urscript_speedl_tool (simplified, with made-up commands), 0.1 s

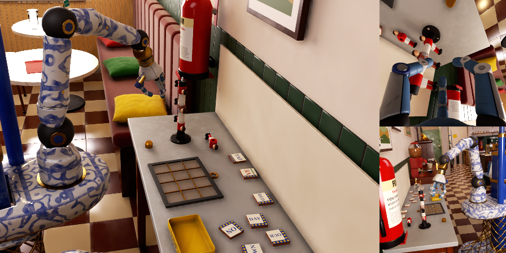R -100 616 1466, 26 91 33, -57 -12 81, 46, tips 0 -30 146, 27 15 146, -27 16 147. Base. Camera 841, 2 46 89, 100 -4 0

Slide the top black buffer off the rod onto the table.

speedl(in_tool([-0.163, 0.036, -0.117, 0.01, -0.03, 0.68]), a=5)
rq_move(173)
set_thumb([0.000, 0.000, 0.000])
set_index([0.000, 0.000, 0.000])
set_middle([0.000, 0.000, 0.000])
set_base([0.000, 0.000, 0.00])
